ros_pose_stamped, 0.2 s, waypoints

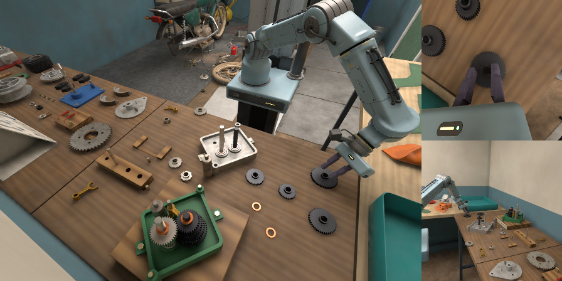R 532 399 40, 43 -48 -77, -75 -66 -1, 28. Base. Camera 1006 273 538, -60 -35 -72, -48 88 -3
pose: {position: {x: 0.5315, y: 0.3993, z: 0.0405}, orientation: {x: 0.857, y: -0.387, z: 0.311, w: 0.137}}
gripper: {position: 0.0281}
base: {forward: 0.0000, left: 0.0000, turn_left: 0.000}

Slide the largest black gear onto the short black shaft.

pose: {position: {x: 0.5331, y: 0.3994, z: 0.0351}, orientation: {x: 0.859, y: -0.383, z: 0.311, w: 0.137}}
base: {forward: -0.0001, left: 0.0000, turn_left: 0.000}
